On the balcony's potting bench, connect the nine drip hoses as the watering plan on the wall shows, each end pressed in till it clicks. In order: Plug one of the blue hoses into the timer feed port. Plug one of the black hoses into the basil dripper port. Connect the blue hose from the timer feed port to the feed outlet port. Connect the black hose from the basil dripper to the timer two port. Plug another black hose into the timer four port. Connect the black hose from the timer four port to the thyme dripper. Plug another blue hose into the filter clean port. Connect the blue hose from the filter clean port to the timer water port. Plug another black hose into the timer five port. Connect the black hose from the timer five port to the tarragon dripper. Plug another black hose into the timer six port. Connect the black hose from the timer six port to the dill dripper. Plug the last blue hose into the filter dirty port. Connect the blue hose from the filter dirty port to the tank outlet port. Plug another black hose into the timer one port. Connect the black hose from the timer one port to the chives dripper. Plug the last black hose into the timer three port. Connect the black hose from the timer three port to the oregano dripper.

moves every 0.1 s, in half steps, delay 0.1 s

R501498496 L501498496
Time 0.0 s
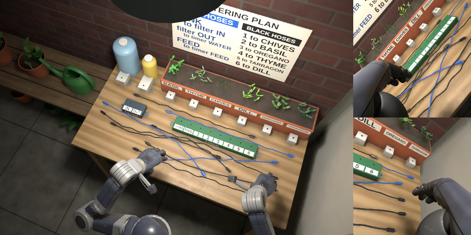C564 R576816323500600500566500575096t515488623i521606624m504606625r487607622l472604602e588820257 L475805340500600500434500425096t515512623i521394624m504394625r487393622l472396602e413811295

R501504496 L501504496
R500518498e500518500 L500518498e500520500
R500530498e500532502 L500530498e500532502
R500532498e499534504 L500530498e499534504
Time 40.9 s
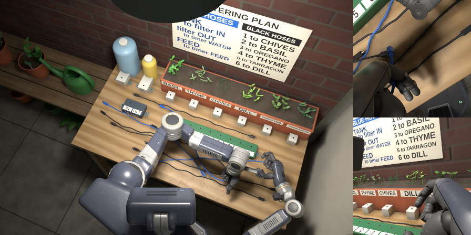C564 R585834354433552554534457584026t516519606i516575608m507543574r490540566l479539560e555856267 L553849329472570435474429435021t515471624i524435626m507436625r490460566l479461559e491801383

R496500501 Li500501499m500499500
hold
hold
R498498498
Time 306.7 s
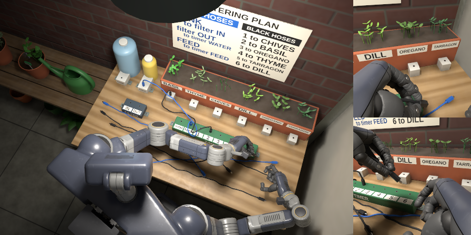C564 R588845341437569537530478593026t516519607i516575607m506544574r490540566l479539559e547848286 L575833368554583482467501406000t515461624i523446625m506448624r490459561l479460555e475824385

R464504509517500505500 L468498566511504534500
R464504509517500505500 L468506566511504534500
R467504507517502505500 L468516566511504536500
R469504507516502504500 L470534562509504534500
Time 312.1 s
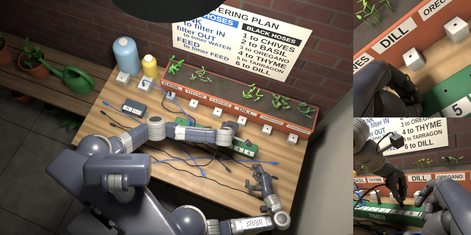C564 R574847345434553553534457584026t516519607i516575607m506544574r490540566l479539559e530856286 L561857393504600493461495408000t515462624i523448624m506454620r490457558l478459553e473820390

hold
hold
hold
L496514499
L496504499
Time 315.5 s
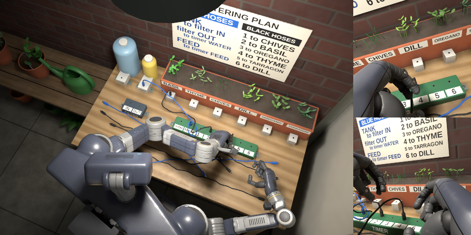C564 R575833345434553553534458584018t517524606i517571607m506543575r490540566l479539560e534854287 L552828370537593491475500403025t515473624i524433625m506433625r490460566l479461559e473821390

Lt500504501i500495502m500504498
Lt500516502i498482503m499516486
Lt500529501i495470501m499521469
Lt500533498i495469497m500518459
Lt500524496i493480495m501507466
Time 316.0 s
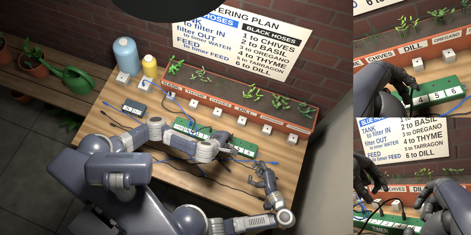C564 R575833345434553553534458584018t517524606i517571607m506543575r490540566l479539560e534854287 L552828370536593491475500403041t515488626i522414628m505449610r490460566l479461559e473821389

Lt500513497m501502484
Lm500501494
Lm500500497
hold
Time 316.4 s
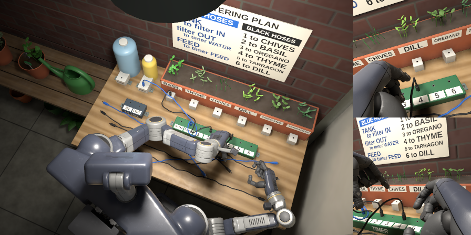C564 R575833345434553553534458584018t517524606i517571607m506543575r490540566l479539560e534854287 L552828370536593491475500403070t515513623i515398625m506457577r490460566l479461559e473821389

Ri500500501
Rt501498504i499503506m500500504
Rt501491513i500514515m499504521
Rt502477517i502529516m498525542
Rt497472513i505529509m499548543
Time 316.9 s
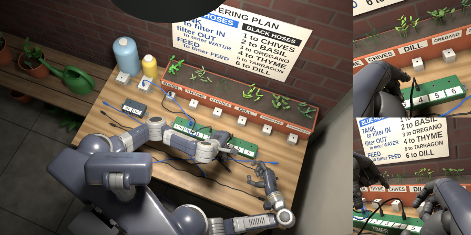C564 R575833345434553553534458584030t518518615i516581619m506544589r490540566l479539560e534854287 L552828370536593491475500403070t515513623i515399625m506456575r490460566l479461559e473821389

Rt498475504i506518501m500556527
Rt498486499i505506499m502539508
Ri503502500
Rt499497499m501507500
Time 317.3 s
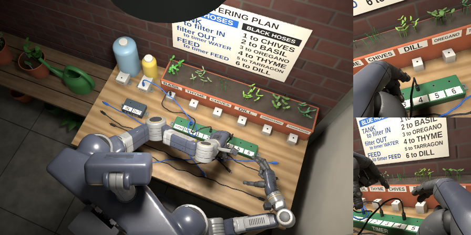C564 R575833345434553553534458584096t516490624i523605624m506602625r490540566l479539560e534854287 L552828370536593491475500403070t515513623i515399625m506456575r490460566l479461559e473821389

hold
B500500501
B499500508
B496500520
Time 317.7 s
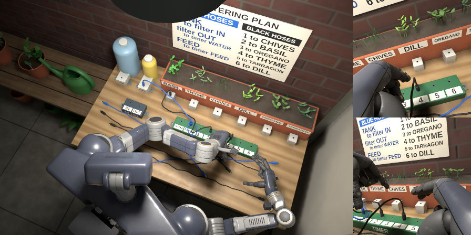C564 R574833346433553553533458584096t515488623i524606624m506607626r490540566l479539560e534854288 L551828371536593491476500403070t515513623i515399625m506456575r490460566l479461559e472821390

B493499535
B491499548
B489499558
B488499565
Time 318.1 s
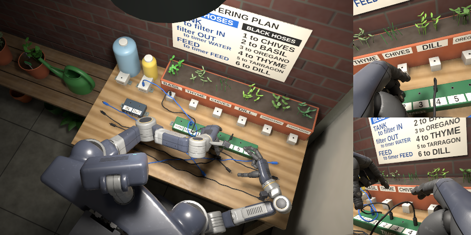C564 R564833359427553543521458588096t515488623i524606624m506607626r490540566l479539560e533854296 L538828381537593496490500401070t515513623i515399625m506456575r490460566l479461559e458821388

B487499569
B487499571
B488498569
B489498564
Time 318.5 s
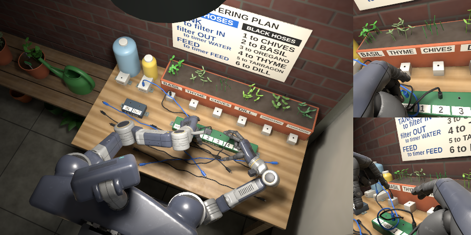C564 R548833375420553528504458590096t515488623i524606624m506607626r490540566l479539560e530854305 L518828392537593503509500400070t515513623i515399625m506456575r490460566l479461559e441821384

B490499556
B491500545
B494500533
B497500519
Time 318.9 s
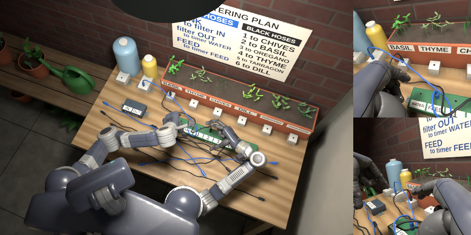C564 R533833386416553515489458590096t515488623i524606624m506607626r490540566l479539560e526854315 L501828397536593509524500403070t515513623i515399625m506456575r490460566l479461559e424821377

hold
hold
hold
hold
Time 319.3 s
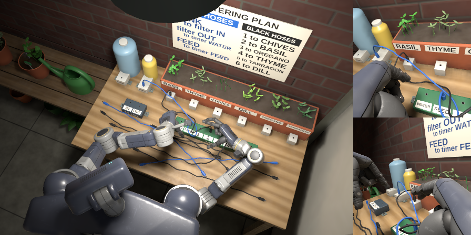C564 R531834388416553513488458590096t515488623i524606624m506607626r490540566l479539560e525854317 L498828398536593510527500404070t515513623i515399625m506456575r490460566l479461559e421821375

hold
hold
hold
hold
R475498502496504501500t500512502i500493501m500493500 L472502496501510506500t500493501i500506500
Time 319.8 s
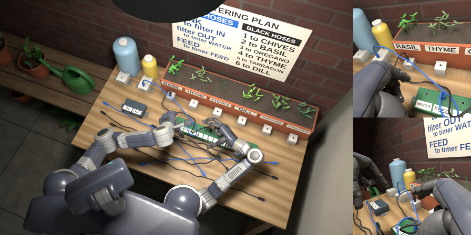C564 R531833388416553513488458590096t515488623i524606624m506607626r490540566l479539560e524854317 L498828398536593510527500404070t515513623i515399625m506456575r490460566l479461559e421821376

R451498505490510502500t500517502i500488501m500487500 L442504495500520512500t500488501i500511500
R432498508485514504500t500515501i500487501 L422506494502526516500t500486501i500511500
R421498512485518504500t500511500i500489500m500489500 L416506493501530518500t500488497i500511490e424514509
R419498512483518504500t500510500i500489500m500488500 L416508493501532518500t500488491i501512483e420512506
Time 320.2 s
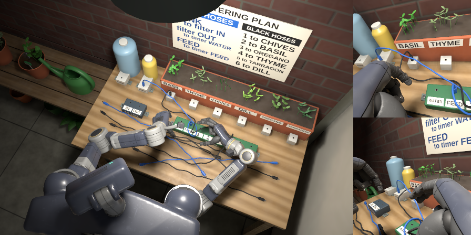C564 R522833389416552515494464593077t515503625i524594626m506596626r490540566l479539560e518857314 L488829397530595507514502401054t515501624i515409625m506456575r490460566l479461559e412824377

R421498512483518505500t500514500i500490500m500488500 L416510493501532520500t501487483i501510484e419512500
R421498512483518505500t500512500i500490500m500488500 L416514491501532520500t501491486i501509491e420514492
R419500512483518505500t500510500i500489500m500488500 L416518491501532520500t501489491i501510498e418516483
R419502512483518505500t500508500i500488500m500488500 L418536492501530518500t500490497i501511500e413524471
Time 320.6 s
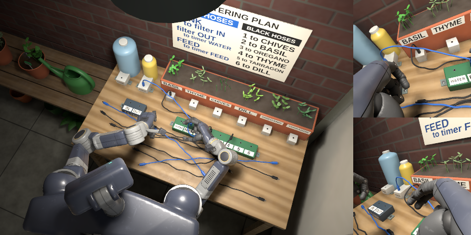C564 R504833392417552520509477597050t515517625i524581626m506582626r490540566l479539560e509860306 L469832395516599502489504401031t516485610i516423608m506456575r490460566l479461559e394827376

R420506510483518505500t500501499i500498499m500498499r500500499l500500499 L424556492499528518500t501490499i501505500
R422514510483518505500t501504499i500497499m500498499r500500497l500500498 L442576495500522514500t501493500i501502500
R426522511485516506500t500499500m500499500r500499500l501500500 L460590496501514508500t500502499i500502499m500500499r500500499
R434532508487514504500t500504500i500495500m500496500r500500499l500500499 L476596496501508506500t500504500i500503500r500499500e452542430
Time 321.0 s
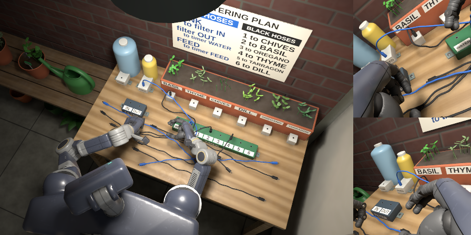C564 R486835395418551524523491597036t515523624i524573625m506573625r490540565l478539559e503860299 L452844394503600500468501405015t517474607i517432608m506457575r490460566l479461559e375834366

R444542508488514502500r500501498l500501498 L486592496501506504500t500499500r500499500e465532438
R459540506490510502500t500502500i500499500m500497500r500501501l500500501 L492578497t500497500e478526448
R473532502493506503500t500502500l500500501 L496560497t500495500m500500501
R490518500t500504500i500499500m500498500r500500499l501500500 L500534500t500499499i500502499
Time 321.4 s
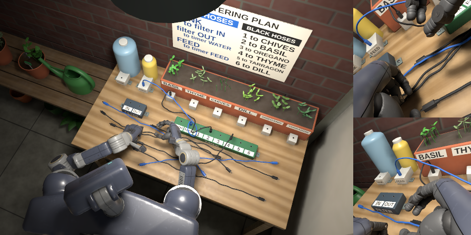C564 R474843397419552527532500595028t515526624i524568625m506569625r490541564l478540558e500860292 L448864393500600500463500407014t517474607i517435608m506457574r490459566l479461559e367842352

Rt500501500i500499500m500499500r500500501l501500500 Lt500497498i500504498m500500498r500500498l500500498
R500498498t500498500m500501500l500500501 Lt500500499i500501500m500499500r500501500l500500501
R500498498m500501500 Lt500498499i500502499m500500499r500500499l500500499
Ri500501500 Lt501500501i500498501m500500502r500500501l500500501
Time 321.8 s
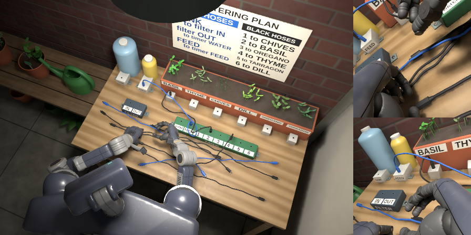C564 R472846397419551528533502594026t515527624i524568625m506568625r490540566l479539559e500860291 L448868394500600500464500407010t517471605i518437607m506457573r490460565l479461558e367844349

Lm500500501
R502500498 Lt500500501
hold
L500500498
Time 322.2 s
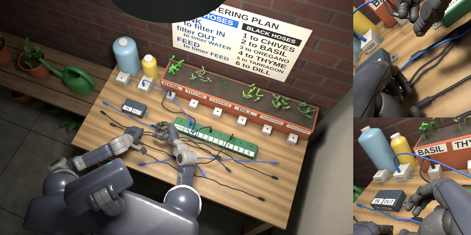C564 R472846397419551528533502594029t515525624i524569625m506569625r490541566l478539560e500860291 L448868394500600500464500407010t518471606i518435608m506457574r490460566l478461559e367844349

hold
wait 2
L501510496500504502500
L503522496
L503526496500504500500
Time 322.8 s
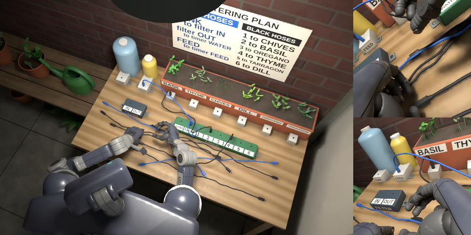C564 R473846397419551528533502594029t515525624i524569625m506569625r490541566l478539560e500860291 L448870393500600500462500407010t517471606i518435608m506457574r490460566l478461559e367844349

L501524496
L498520498
L500516500
L500518498
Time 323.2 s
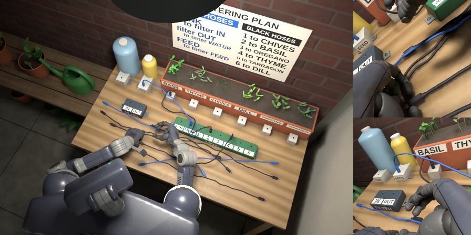C564 R472846397419551528533502594029t515525624i524569625m506569625r490541566l478539560e500860291 L449874393500600500461500408010t517471606i518435608m506457574r490460566l478461559e366845346

hold
Lt501501501
Lt501502501
L498516500502500500500
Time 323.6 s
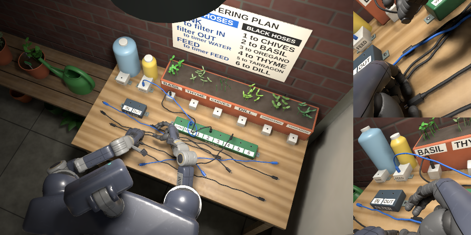C564 R473846397419551528533502594029t515525624i524569625m506569625r490541566l478539560e500860291 L449874393500600499461499408009t517470606i518435608m506457574r490460566l478461559e366845347

hold
L498514498t501504501i499498500
L499500496
L501484496502498500500
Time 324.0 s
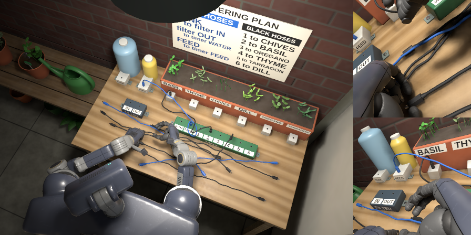C564 R473846397419551528533502594029t515525624i524569625m506569625r490541566l478539560e500860291 L449874393499600498461498408012t517472606i517434608m506456574r490460566l478461559e367845347

R500498498 L500474498502490498500
L501474496502480498500t500499500e517500511
L501484496502472500500e525504510
L500492498502468500500e531508509
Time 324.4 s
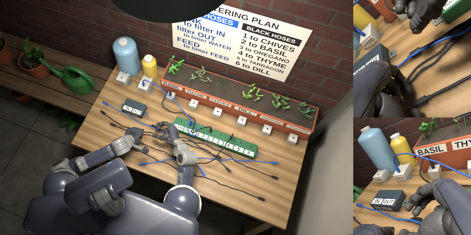C564 R473846397419551528533502594029t515525624i524569625m506569625r490541566l478539560e500860291 L449870393500600499471499404014t518474607i517433608m506456574r490460566l478461559e369845349

L500498498502466500500e531510507
L500498498500466500500
L498496498500464500500
L499496496502464500500
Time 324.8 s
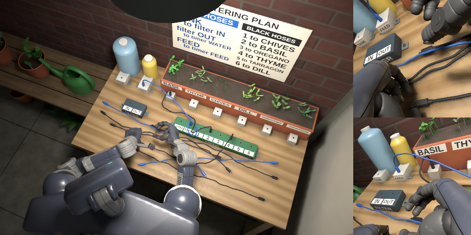C564 R473846397419551528533502594029t515525624i524569625m506569625r490541566l478539560e500860291 L449869393500600499497499400014t518473607i517433608m506456574r490460566l478461559e376847350

L501496496502466500500
L500496498500468500500
L498498500500474502500
L498498500500480502500
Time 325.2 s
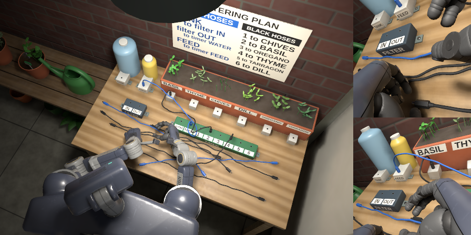C564 R473846397419551528533502594029t515525624i524569625m506569625r490541566l478539560e500860291 L449868393500600499522499403014t518473607i517433608m506456574r490460566l478461559e383848352

L500498498500490500500
hold
L500500498500500500500
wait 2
B493495501
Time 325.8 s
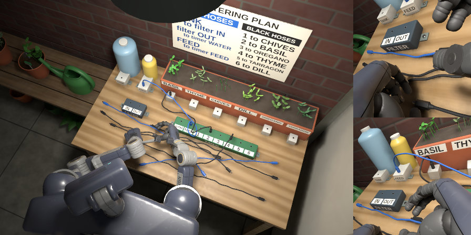C564 R473846397419551528533502594029t515525624i524569625m506569625r490541566l478539560e500860291 L449868393500600499529499404014t518473607i517433608m506456574r490460566l478461559e386848353

L498498498 B480487502
B467480502
B458474503
B455472503
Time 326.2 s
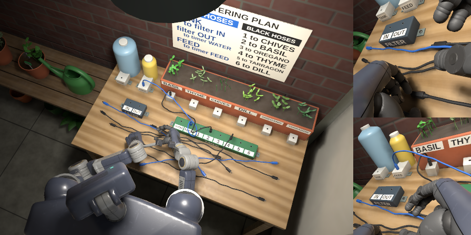C564 R475846390419552527533502594029t515525624i524569625m506569625r490541566l478539560e503860282 L451869385500600499529499404014t518473607i517433608m506456574r490460566l478461559e390848344

B457473503
B464478503
B475484502
B489493501
